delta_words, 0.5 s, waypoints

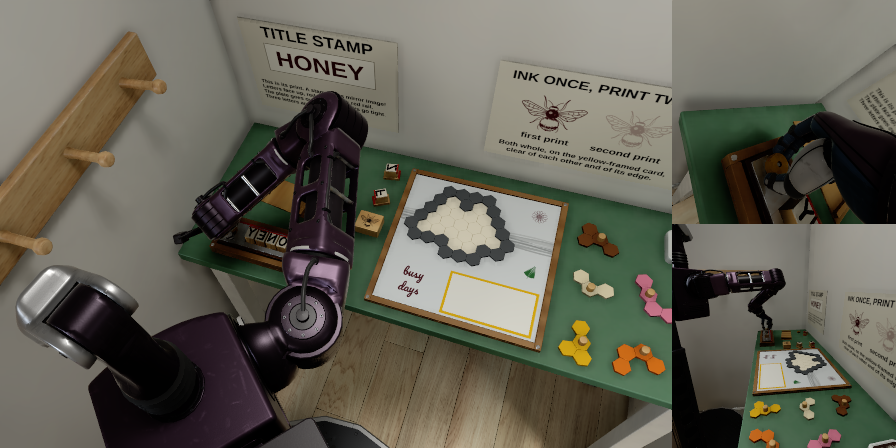R -317 940 613, 0 100 0, -21 0 98, 22, tips 14 20 104, 21 55 106, 5 56 105, -8 35 47, -18 35 43. Base. Camera 980, -9 84 54, 99 10 0

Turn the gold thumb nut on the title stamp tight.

R right 1 near 1 ccw 54 open 7t499498500i500507500m500504500r500500504l500498504 B500500500
